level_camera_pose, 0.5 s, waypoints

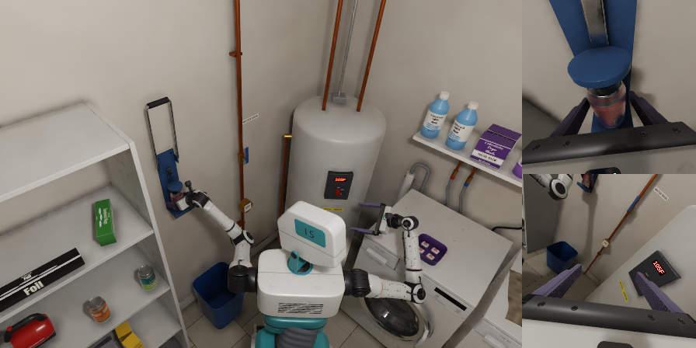R 510 1237 1145, -70 45 55, 38 -42 82, 128. L -424 1241 1254, -62 55 56, 67 0 75, 93. Camera 2290, 1 64 76, 100 -2 0
R628809536430545555538458582128 L394810564438555556567500575093

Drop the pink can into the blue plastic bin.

L394810564438555556567500575081
